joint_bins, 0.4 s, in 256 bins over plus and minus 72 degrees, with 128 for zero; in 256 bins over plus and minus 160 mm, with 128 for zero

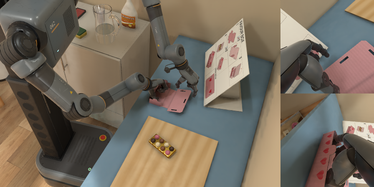R joints 37 11 -82 69 -10 -31 27, 512 153 6, 49 -7 -87, 28 96 8, 29, tips 17 15 108, 27 77 109, 6 44 75, -13 40 66. L joints 77 48 -123 82 31 -19 94, 634 180 58, -7 2 -100, -97 23 8, 52, tips 16 0 123, 28 -93 125, 6 -44 75, -13 -40 66. Torso joints 736. Base. Camera 658 -809 1136, -17 63 -76, 96 26 0

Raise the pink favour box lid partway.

128 128 128 128 128 128 128 80 128 128 128 128 128 128 128 128 128 128 128 128 133 125 117 121 133 148 114 163 128 128 128 128 125 128 128 128 128 128 128 128 128 128 128 128
